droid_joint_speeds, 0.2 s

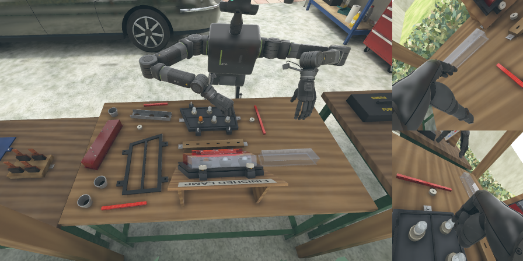R joints 100 44 -88 113 94 -39 0, 473 -11 74, 4 27 -96, 37 89 27, 0, tips 21 44 81, 18 48 125, 6 44 74, -10 41 66, -22 38 60. L joints 115 75 -84 125 76 -80 50, 463 300 137, 0 0 -100, -100 1 0, 96, tips 15 12 123, 21 -106 124, 4 -106 125, -13 -107 122, -28 -104 102. Torso joints 176. Base. Camera 1169 -103 783, -63 -7 -77, -10 100 -1

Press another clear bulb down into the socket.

[-0.12, -0.01, -0.04, -0.03, -0.08, 0.07, -0.05, 1.00, 0.000, 0.000, 0.000, -0.005, 0.000, -0.001, 0.000, 0.000, 0.000, 0.000, 0.000, 0.000, 0.000, 0.000, 0.000, -0.01, -0.02, 0.00, -0.02, 0.00, 0.00, -0.01, 0.00, 0.000, 0.000, 0.000, 0.000, 0.000, 0.000, 0.000, 0.000, 0.000, 0.000, 0.000, 0.000, 0.000, 0.000, 0.000, -0.001, 0.000, 0.000, 0.00]
